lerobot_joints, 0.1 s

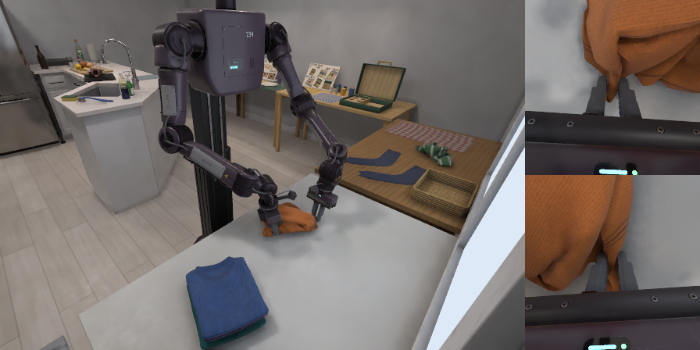R joints 6 14 -24 74 -42 -56 4, 430 -104 18, 10 19 -98, 87 -50 0, 13. L joints 29 9 -36 46 -53 -45 -16, 491 77 14, -1 -21 -98, -100 3 0, 15. Torso joints 915. Base. Camera 901 -661 691, -60 62 -51, 71 71 2
{"right_j1.pos": 6.1, "right_j2.pos": 13.9, "right_j3.pos": -24.4, "right_j4.pos": 74.1, "right_j5.pos": -42.3, "right_j6.pos": -55.8, "right_j7.pos": 3.8, "right_grip.pos": 11, "left_j1.pos": 29.4, "left_j2.pos": 9.0, "left_j3.pos": -36.1, "left_j4.pos": 45.7, "left_j5.pos": -52.7, "left_j6.pos": -45.2, "left_j7.pos": -15.9, "left_grip.pos": 13, "t1.pos": 914.6, "forward.pos": 0.0, "left.pos": 0.0, "turn_left.pos": 0.0}

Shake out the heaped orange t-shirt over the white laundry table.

{"right_j1.pos": 6.2, "right_j2.pos": 14.0, "right_j3.pos": -24.9, "right_j4.pos": 74.0, "right_j5.pos": -41.7, "right_j6.pos": -56.0, "right_j7.pos": 3.7, "right_grip.pos": 9, "left_j1.pos": 29.5, "left_j2.pos": 8.9, "left_j3.pos": -36.2, "left_j4.pos": 45.4, "left_j5.pos": -52.7, "left_j6.pos": -45.1, "left_j7.pos": -16.1, "left_grip.pos": 12, "t1.pos": 914.3, "forward.pos": 0.2, "left.pos": 0.1, "turn_left.pos": 0.0}
